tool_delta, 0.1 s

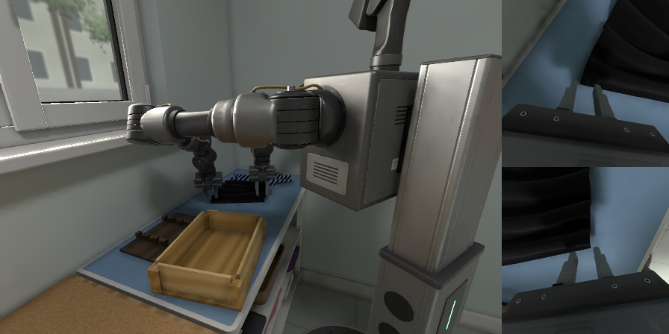R 41 407 942, 0 100 9, 100 0 2, 30. L -182 411 930, -1 91 42, 100 0 2, 30. Base. Camera 456, -1 29 96, 100 2 0

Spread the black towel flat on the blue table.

R509501529500500502500 L509499528500500501500 B500500500
